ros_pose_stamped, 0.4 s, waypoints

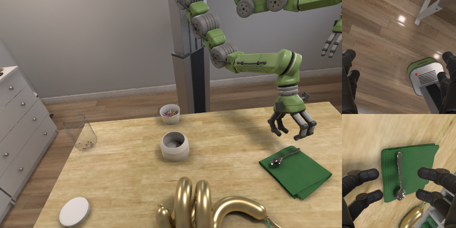R 722 -411 75, 39 -27 -88, 86 -23 45, 52, tips 18 -35 133, 18 34 133, -18 33 133, -18 -33 133. L 668 207 136, 11 -8 -99, -37 -93 4, 126, tips 18 74 147, 18 -74 147, -18 -74 147, -18 74 147. Camera 842 -1006 644, -61 47 -63, 69 72 -13
right_pose: {position: {x: 0.7221, y: -0.4107, z: 0.0750}, orientation: {x: 0.780, y: 0.576, z: 0.077, w: 0.232}}
right_gripper: {position: 0.0522}
right_thumb: {thumb_x: 0.0183, thumb_y: -0.0346, thumb_z: 0.1332}
right_index: {index_x: 0.0184, index_y: 0.0336, index_z: 0.1332}
right_middle: {middle_x: -0.0184, middle_y: 0.0332, middle_z: 0.1328}
right_ring: {ring_x: -0.0184, ring_y: -0.0333, ring_z: 0.1331}
left_pose: {position: {x: 0.6685, y: 0.2071, z: 0.1363}, orientation: {x: 0.980, y: -0.185, z: 0.061, w: 0.032}}
left_gripper: {position: 0.1261}
left_thumb: {thumb_x: 0.0184, thumb_y: 0.0740, thumb_z: 0.1466}
left_index: {index_x: 0.0184, index_y: -0.0741, index_z: 0.1465}
left_middle: {middle_x: -0.0184, middle_y: -0.0741, middle_z: 0.1465}
left_ring: {ring_x: -0.0184, ring_y: 0.0741, ring_z: 0.1465}

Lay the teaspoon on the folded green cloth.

right_pose: {position: {x: 0.6735, y: -0.3949, z: 0.1281}, orientation: {x: 0.758, y: 0.551, z: 0.138, w: 0.320}}
right_gripper: {position: 0.0524}
right_thumb: {thumb_x: 0.0183, thumb_y: -0.0346, thumb_z: 0.1333}
right_index: {index_x: 0.0184, index_y: 0.0341, index_z: 0.1333}
right_middle: {middle_x: -0.0184, middle_y: 0.0337, middle_z: 0.1330}
right_ring: {ring_x: -0.0184, ring_y: -0.0338, ring_z: 0.1333}
left_pose: {position: {x: 0.6677, y: 0.2075, z: 0.1366}, orientation: {x: 0.980, y: -0.185, z: 0.062, w: 0.032}}
